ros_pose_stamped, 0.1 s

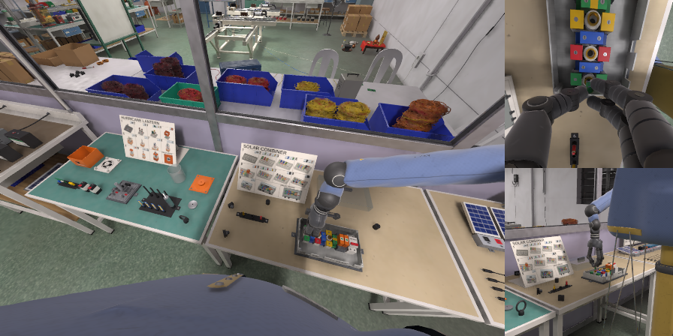R 484 -175 109, -5 1 -100, -100 0 5, 0, tips 0 -13 176, 15 12 179, -15 8 176. Base. Camera 131 12 907, 62 16 -77, 24 -97 0
pose: {position: {x: 0.4842, y: -0.1749, z: 0.1085}, orientation: {x: 0.707, y: -0.707, z: -0.021, w: 0.016}}
gripper: {position: 0.0000}
thumb: {thumb_x: 0.0000, thumb_y: -0.0126, thumb_z: 0.1759}
index: {index_x: 0.0152, index_y: 0.0117, index_z: 0.1788}
middle: {middle_x: -0.0152, middle_y: 0.0076, middle_z: 0.1765}
base: {forward: 0.0000, left: 0.0000, turn_left: 0.000}

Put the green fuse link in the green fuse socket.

pose: {position: {x: 0.4848, y: -0.1748, z: 0.0997}, orientation: {x: 0.707, y: -0.707, z: -0.027, w: 0.025}}
thumb: {thumb_x: 0.0000, thumb_y: -0.0090, thumb_z: 0.1746}
index: {index_x: 0.0152, index_y: 0.0058, index_z: 0.1766}
middle: {middle_x: -0.0152, middle_y: 0.0075, middle_z: 0.1764}
base: {forward: 0.0000, left: 0.0001, turn_left: 0.000}
